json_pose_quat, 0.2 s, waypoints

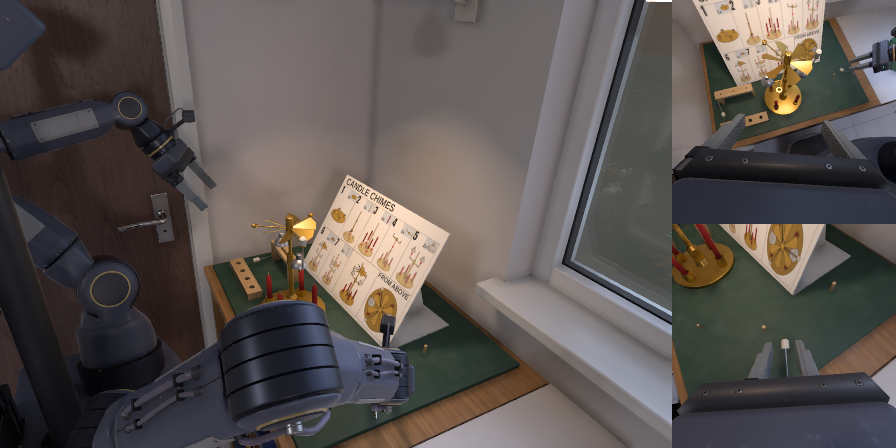R 497 -131 69, 34 60 -72, 87 -50 0, 32. L 287 273 340, 56 -21 -80, -36 -93 0, 110. Base. Camera 133 -668 717, 40 80 -44, 90 -44 2
{"right": {"position": [0.497, -0.131, 0.069], "rotation": [0.187, -0.804, -0.465, -0.320], "gripper": 0.032}, "left": {"position": [0.287, 0.273, 0.340], "rotation": [0.056, 0.932, -0.173, 0.313], "gripper": 0.110}, "base": [0.000, 0.000, 0.000]}

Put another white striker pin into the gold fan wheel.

{"right": {"position": [0.503, -0.122, 0.072], "rotation": [0.116, -0.843, -0.487, -0.196], "gripper": 0.029}, "left": {"position": [0.305, 0.267, 0.376], "rotation": [0.048, 0.947, -0.175, 0.266]}}
